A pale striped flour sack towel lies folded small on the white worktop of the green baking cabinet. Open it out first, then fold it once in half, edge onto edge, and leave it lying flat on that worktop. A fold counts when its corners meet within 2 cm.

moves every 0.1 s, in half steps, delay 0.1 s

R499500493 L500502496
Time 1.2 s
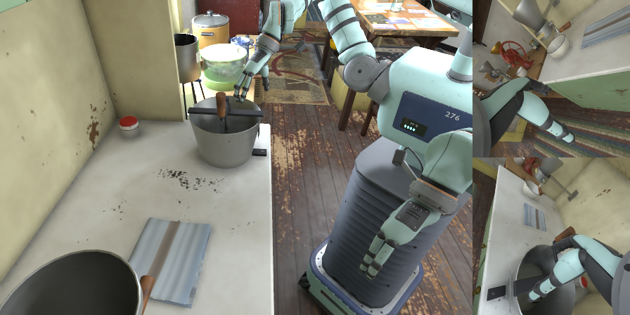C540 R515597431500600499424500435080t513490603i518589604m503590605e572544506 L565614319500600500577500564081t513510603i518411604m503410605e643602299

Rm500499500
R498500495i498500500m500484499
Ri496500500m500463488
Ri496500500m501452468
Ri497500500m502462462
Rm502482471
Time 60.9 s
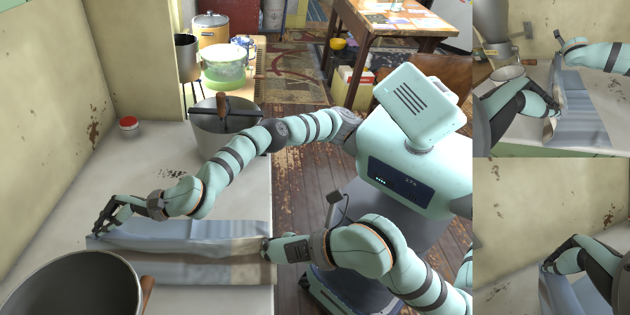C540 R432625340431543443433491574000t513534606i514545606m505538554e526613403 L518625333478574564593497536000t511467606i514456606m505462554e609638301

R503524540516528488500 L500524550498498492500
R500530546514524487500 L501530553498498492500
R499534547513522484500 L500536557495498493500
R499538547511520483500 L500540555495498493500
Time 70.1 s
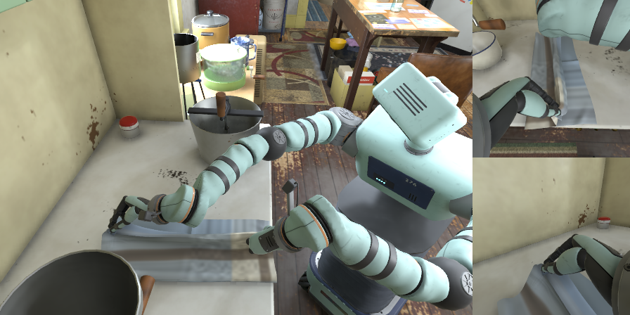C540 R432642355430564468450489586000t513534606i514545606m505538554e525621401 L517642347513578561587461531000t511467606i514457606m505462554e598633314

R500542530508516490500 L501542532
R501534519505512496500 L500534521
R501520507 L501520507
L500508500
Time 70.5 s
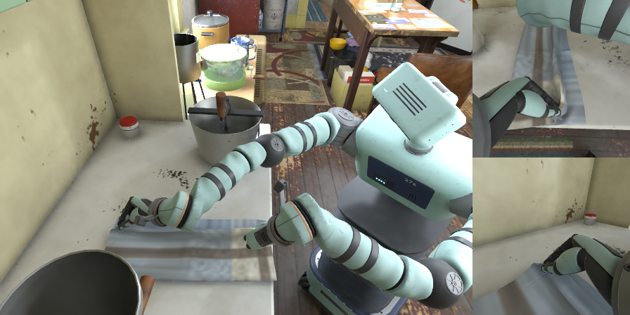C540 R432651362431569478459488590000t513534606i514545606m505538554e525625401 L517651354515578561585458531000t511467606i514457606m505462554e597637315

L501502498
R501500498
hold
hold
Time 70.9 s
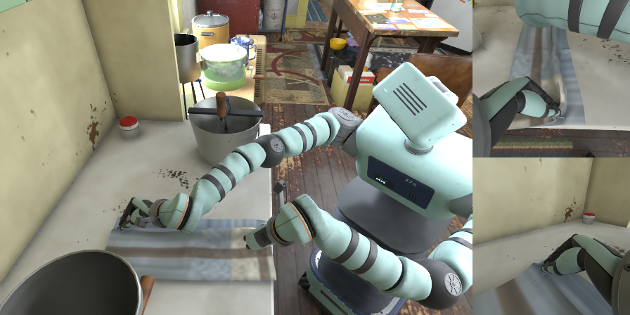C540 R432651362431569478459488590000t513534606i514545606m505538554e525624401 L517651354515578561585459531000t511467606i514457606m505462554e597637315

R500502500501502498500 L504502502490486506500
R501500503 L506502506482472513500
R500500504501502498500 L508500507480466516500
R499500506 L507500508480466516500
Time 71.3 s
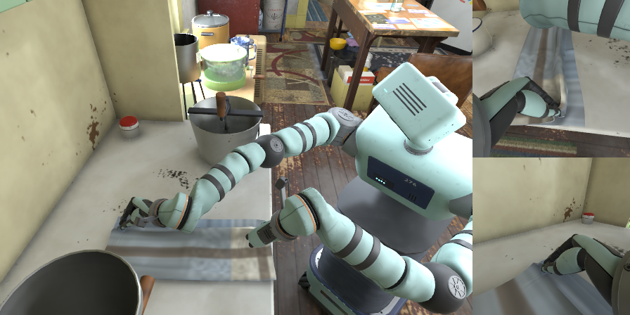C540 R432651363432570479460488591000t513534606i514545606m505538554e525624401 L517651355505583556583465543000t511467606i514457606m505462554e599637312

R500502504500502496500 L505502507480468516500e495490509
R500502504 L505502507478468515500
R502502505501500498500 L507502508478468515500
R502500505502500496500i501489496 L507502508481470514500t502488497
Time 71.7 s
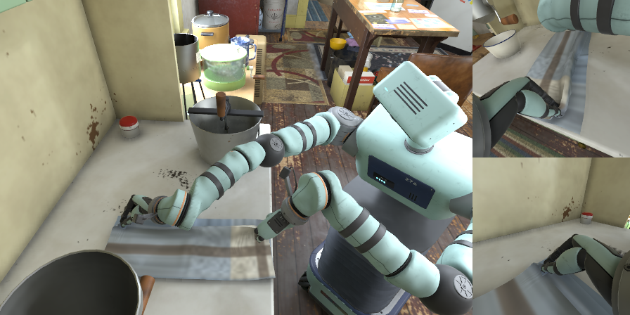C540 R432651364433571480461489591000t513534606i514545606m505538554e525624401 L517652357482590540572485568000t511467606i514457606m505462554e600635311

R499500502501502498500t500505498i500494498m500499502 L503502504488482509500t502494498i501504498m500501502
R498502499t500496499i499504500m500500505 L502502501496494503500t502506499i500492500m500501506
R498500499502502501500t500490499i499512500m500500505 Lt502515499i499482501m500501507
R499498502502502501500t500489499i499513500m500500505 L504502502t501517499i498482500m500501506
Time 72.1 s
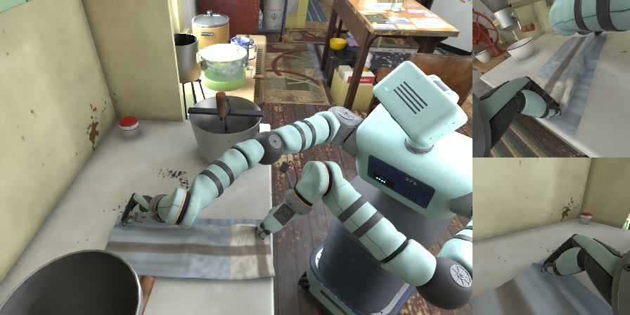C540 R432651366433572481461488591000t512532605i514545606m505537555e524623403 L518652358470591528562497578000t511467605i514455606m505463556e599632313

R498500504501502503500i499510499m500500503 L505502503t500513499m500500504
R498500504501504503500t500495500i499504500 L505502503t500506499i499495499
R499500502t500499500m500500502 L504502502
R497502501502502501500 L504500502
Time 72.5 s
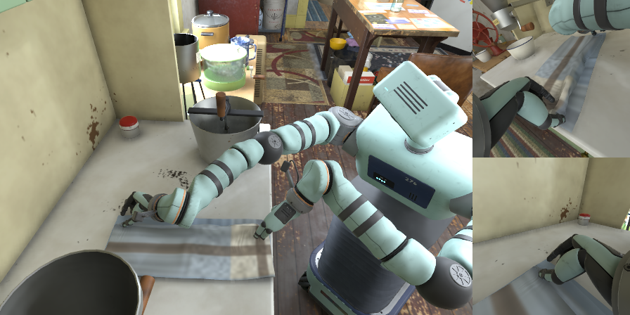C540 R432651367432571483464487592012t512522605i513557605m505537560e524624402 L519652359470591528562497578019t512483604i512438606m505464562e599632313

R496500503i500499500 L505500503
R499500502502502501500 L505502503
L505502503
R500498496m500499501 L504498502
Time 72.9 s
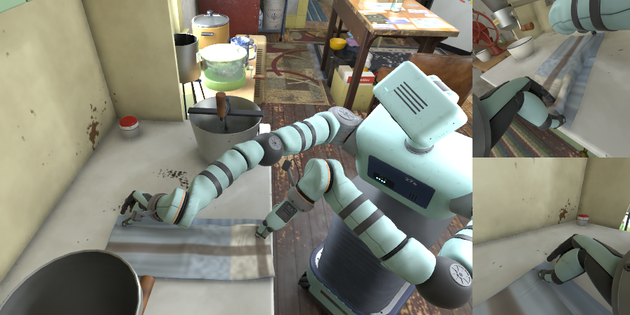C540 R431651368431571485465486593011t512523605i512556606m505537562e524624402 L520652361470591528562497578020t513483604i512438605m505464562e599632313

R502484492501498503500 L503480499
R504466489503496504500 L501462498
R504458489503496504500 L501454498
R504462489503496504500 L501458498
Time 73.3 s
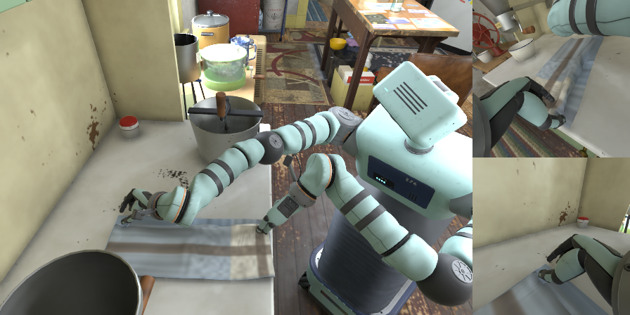C540 R432645367430570484464484592011t512523605i512556606m505536563e525621402 L520646361470591528562496578020t513483604i512438605m505464562e598627314

R502476492 L500474496
hold
hold
hold
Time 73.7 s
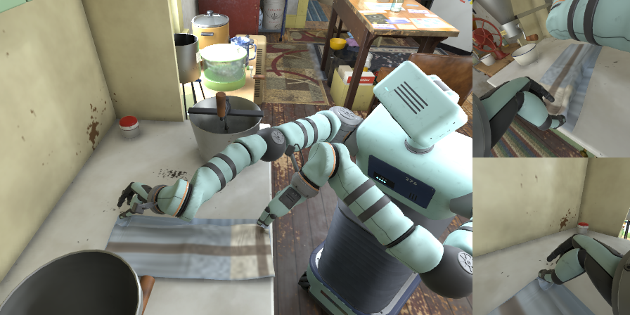C540 R432641366430569484463483591011t512523605i512556606m505536563e525620402 L520642361470591528562496578020t513483604i512438605m505464562e598625314

R500504496t500498500i500502500 L494502494504514502500t500503500i500497500
R504508493501500498500t500492500i500507500 L488502493505528503500t500509500i500491500
R505510491t500491500i500509500 L486504492506532506500t500514500i500486500
R503510495501500498500 L484504491506532506500t500517500i500483500
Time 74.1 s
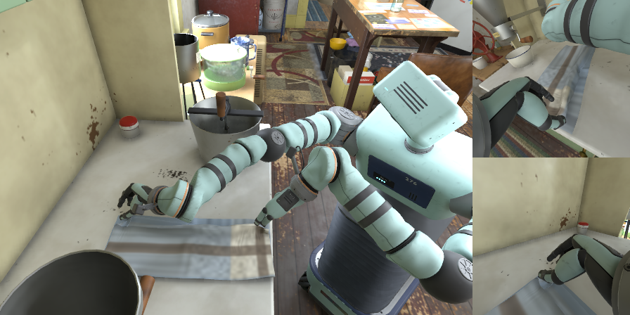C540 R433642366430569484462483591014t512521605i512558606m505536563e525620401 L519642361473591533570496571023t513486604i512435605m505464562e599628313

R503508495502500496500 L484502491506532506500t500514500i500486500
R503508495 L486502492506532506500
R504508493 L487504491507532504500
R504510493501498498500 L486504492507534504500t500502500
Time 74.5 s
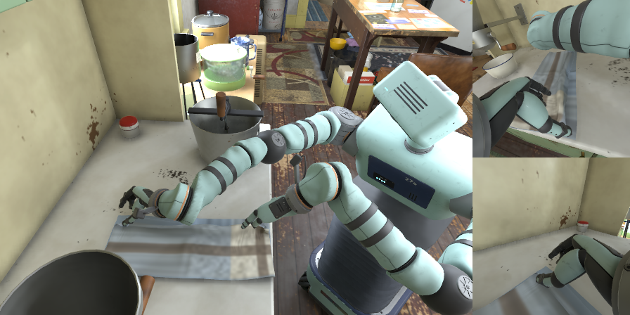C540 R433644365431571484462483591024t512514605i512565606m505536563e525621401 L515642360480588544587496548050t512503604i512417605m505464562e600637311

R503510495502498496500 L483504493508534507500
R503508495502500496500 L483504493506532506500
R504508493 L485504494507532504500
R504510493501500498500 L486504492507532504500
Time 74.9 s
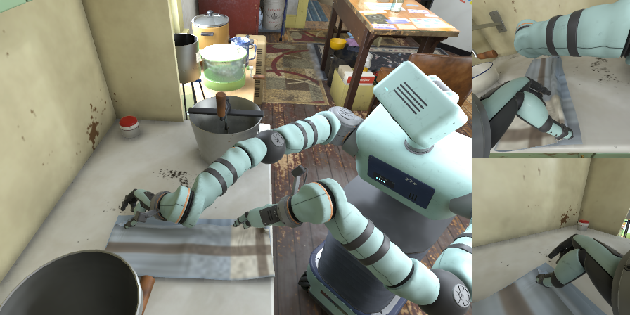C540 R434646364433572485461483591024t512514605i512565606m505536563e525622401 L512642359488585551596497527052t513505604i512417605m505464562e600640312

R503510495502500496500 L486504492506532506500
R503508495 L486504492506530506500
R503506495501500498500 L491502495505518503500
hold
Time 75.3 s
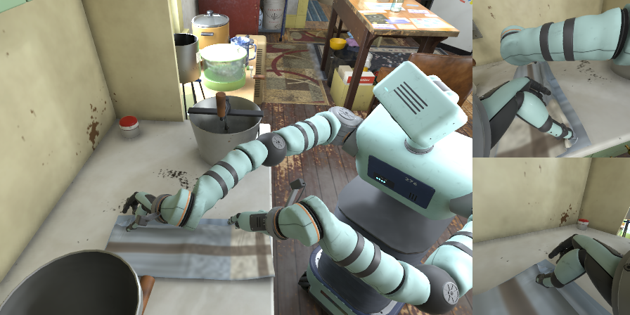C540 R435648363434573485461483590024t512514605i512565606m505536563e526623400 L509643358499582558600500502052t512505604i512417605m505464562e597642316

hold
R499500497
L501502498500500500500
R499506497 L499510497
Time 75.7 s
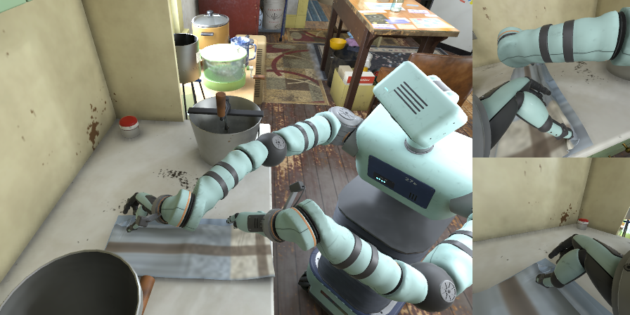C540 R435648363434574485461483590024t512514605i512565606m505536563e526623400 L509643358500581558600500501052t512505604i512417605m505464562e597642316

R499514497504498500500 L496522495
R499518497t500502500i500498500 L493528496
R496514500504500502500t501507499i501494499m500500499 L497524501
R494508503504500502500t500504500i500497500m500501500 L502520505
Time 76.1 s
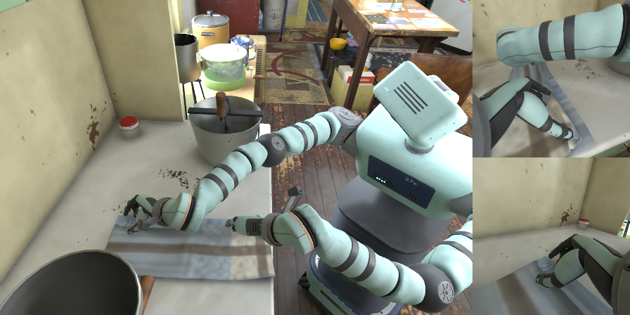C540 R435650364434574486460481590023t512514605i512565606m505536563e525624400 L508647358500581558600500501052t512505604i512417605m505464562e597645316

R493504508503502504500t500503500i500497500 L502520505
R491502511502504505500t500505499i500494499m500500498 L501516507
R491502511500504504500t500501500i500497500m499500500 L502514513
R491502511500504504500t500499500i500500499m500500501 L503510515
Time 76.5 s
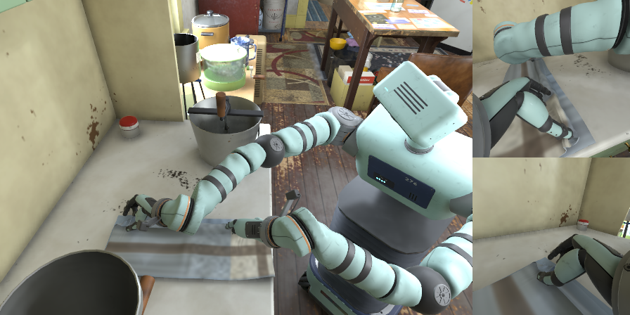C540 R433651366432572488462479590017t513519604i513561605m505537562e525625401 L508651360500582558600500501052t512505604i512417605m505464562e597647317

R491502511503504504500i500503501m500500501 L503504515
R491502511503504504500i500502500 L504500518
R492502510502504505500 L506500519
R493500508 L504500514
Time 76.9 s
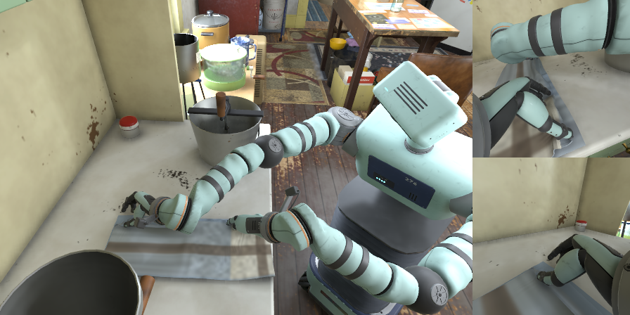C540 R431651369429570491466477591018t513518604i513561605m505537562e524626402 L509652365500582558600500501052t512505604i512417605m505464562e597648318

R496500503 L503500504500500500500
L501500498
hold
hold
R497502501t500501500i500498500 L501484494t500493500i500505500
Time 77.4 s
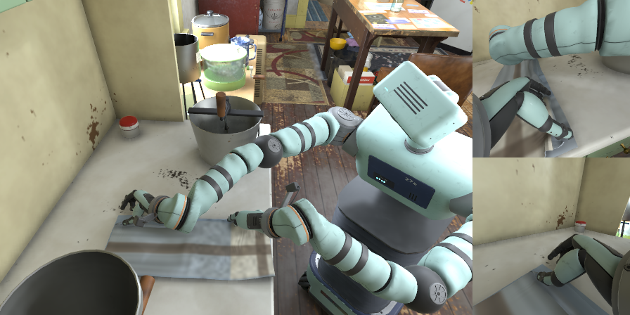C540 R430651370428569492467476591018t513518604i513561605m505537562e524626402 L509652366500582558600500501052t512505604i512417605m505464562e597648318

R493502505501500503500t500505500i500496500m500500499 L504468489t500487500i500510500
R493500508t500502500i500499500m499500500 L509476475t500487500i500511500
R494500506502502501500t500502500i500499500m500500501 L510488462501502503500t500494500i500510499
R494502503t500505499i500495499m500500499 L510498453500502504500t500495500i500503500
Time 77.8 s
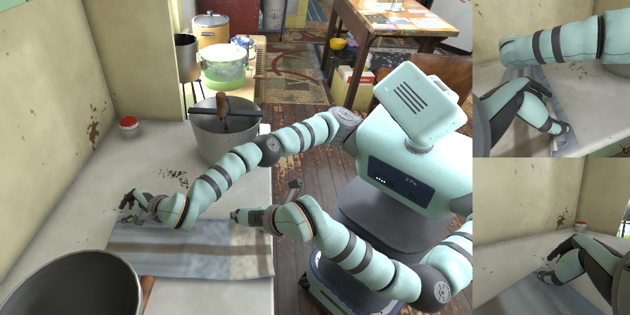C540 R429651372427568492467475591014t513521604i513558605m505536562e523627403 L510647363499582558600500501035t513493604i512427606m505464562e598646315

R494502503t500501500i500499500m501500500 L510504453500500504500i500504500
R496502503501500503500t500505499i500496499m500500499 L509512464t500495500m500500499
Rt500499501i500501501m500500501 L505518478t500499500i500502500m499500500
R500500500500500500500t500502500i500498500m499500500 L504524484500502500500t500498500i500503500
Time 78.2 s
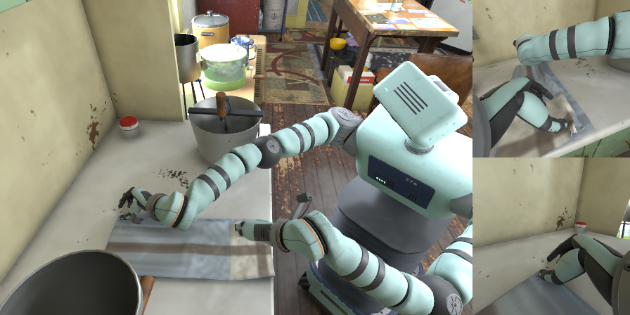C540 R428651373427567493468474591011t513523604i513556605m506536562e523627403 L512648355497582558600503500030t513490604i512431606m505464562e601648312

R499500497t500498501i500501501m500500501 L502526488t501494499i501507499m500500498
L502516492t501500500i500501500m501500500
Rt500498500 Lt500501500
Lm500500501
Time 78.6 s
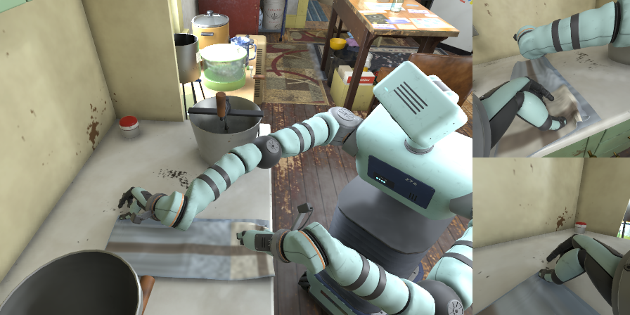C540 R428651373427567493468475591011t513522605i513557606m505536562e523627403 L513652353498582558600503499024t513486604i513435605m505464561e602651311

Li500498500
hold
L499502497
R500502500t500505500i500495500 L500502500
R496502503i500495499m500500499 L502500508
R495502504501500503500t500502500i500497499m500501500 L504500514
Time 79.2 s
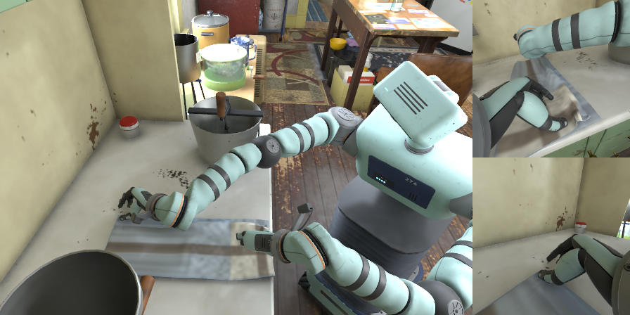C540 R428651373426567493468475591010t513523604i513555606m505536562e523627403 L513652353498582558600503499028t513489604i513432605m505464562e602651311

R495502504501502503500t500501500i500497499 L504502514
R494502503t500504499i500494499m500500499 L504502514
R495502502501500503500t500501500i500501500m500499500 L505502512
R496500503501500503500t500505499i500498499m500500499 L505502512
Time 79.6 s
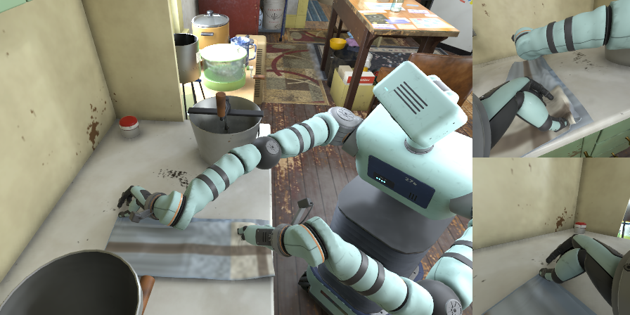C540 R427652375426567494469474592006t513526604i513551605m505537562e523628403 L513652357498582557600503499028t513489604i513432605m505464562e602651311

Rt500500501i500502501m500500501 L504500514
Rt500502500i500498500m499500500 L504500514
Rt501504499i501495499m500500497 L504500514
Rt500499500i500501500m500500501 L502502508
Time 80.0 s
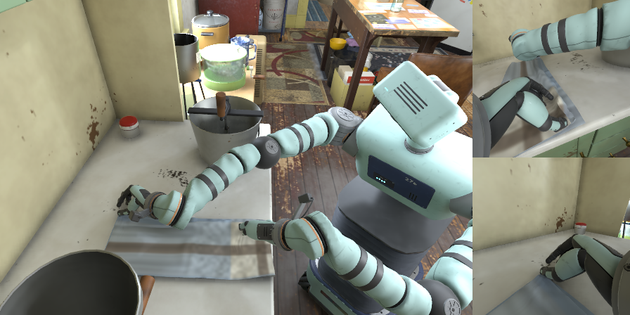C540 R426651375425566494470473591002t513528604i513550605m505537562e523628403 L514652360498582557600503499028t513489604i513432605m505464562e602652312

Rm500500501 L501502503
hold
hold
hold
